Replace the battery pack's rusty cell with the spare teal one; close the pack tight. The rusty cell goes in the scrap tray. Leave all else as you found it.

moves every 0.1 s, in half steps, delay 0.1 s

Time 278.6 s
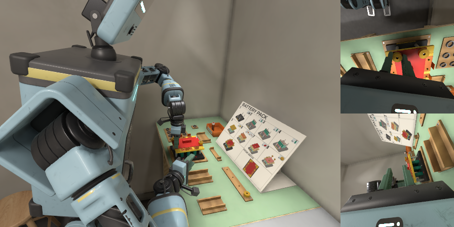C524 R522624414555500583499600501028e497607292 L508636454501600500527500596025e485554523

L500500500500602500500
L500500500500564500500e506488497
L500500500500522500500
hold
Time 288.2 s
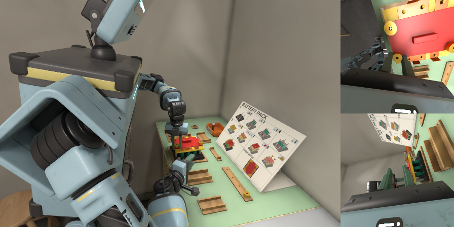C524 R522624414555500583499600501028e497607292 L508636454501600500597499476025e477568524

L500500500500588500500
L500500500500606500500
L500500500500610500500e507486499
L501500498500610500500
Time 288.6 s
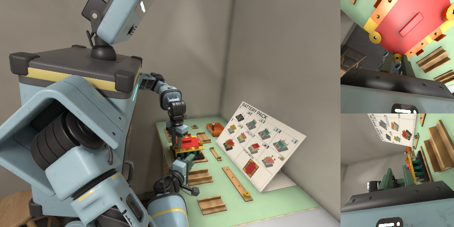C524 R522624414555500583499600501028e497607292 L508636454501600499563499422025e477567524

L501500498500608500500
L501500498500608500500e507488499
L501500498500608500500
L501500498500608500500
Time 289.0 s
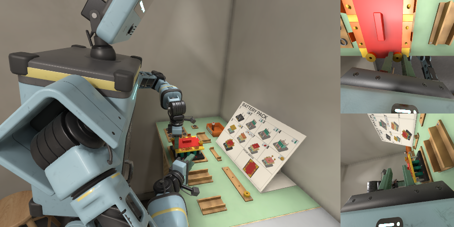C524 R522624414555500583499600501028e497607292 L508636454500600500486500401025e479564524

L501500498500610500500e509488500
L501500498500610500500
L501500498500610500500
L501500498500608500500
